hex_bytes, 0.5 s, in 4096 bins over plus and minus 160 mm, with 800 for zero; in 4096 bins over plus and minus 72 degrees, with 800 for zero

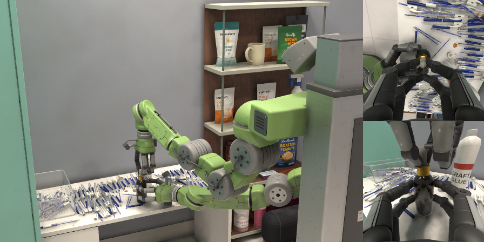R -164 806 1713, -84 9 53, 53 -1 85, 34, tips 18 -24 146, 18 26 146, -18 25 146, -18 -24 146. L -153 741 1726, -2 100 -1, -45 0 89, 8, tips 19 9 145, 18 -15 145, -18 -5 145, -18 4 145. Camera 867, 0 29 96, 100 1 0

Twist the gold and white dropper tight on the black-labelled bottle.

800800800800800800D938008008008008008008008008008008008008057B58037FF8029EBFFF800800800800800800800800800800800800
